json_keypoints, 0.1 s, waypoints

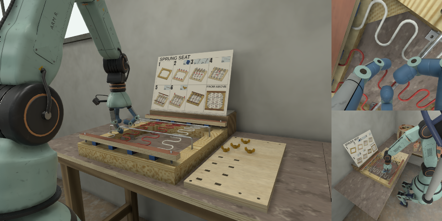R 340 129 72, -1 0 -100, 100 -1 -1, 10, tips 0 0 147, 17 9 108, -17 10 108. Base. Camera -200 -458 283, 81 56 -18, 56 -83 -4
{"arm": {"points": [340.3, 128.3, 192.4, 324.8, 128.7, 72.5, 354.5, 128.4, 72.3], "thumb": [0.0, -0.1, 146.5], "index": [16.7, 9.5, 107.9], "middle": [-16.5, 9.8, 108.3]}, "base": [0.0, 0.0, 0.000]}

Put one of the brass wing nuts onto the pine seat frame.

{"arm": {"points": [340.1, 127.1, 185.0, 325.3, 126.6, 65.0, 355.1, 126.6, 65.0], "thumb": [0.0, -0.4, 147.1], "index": [16.9, 9.5, 107.8], "middle": [-16.6, 9.9, 108.2]}, "base": [-0.5, 0.3, 0.000]}
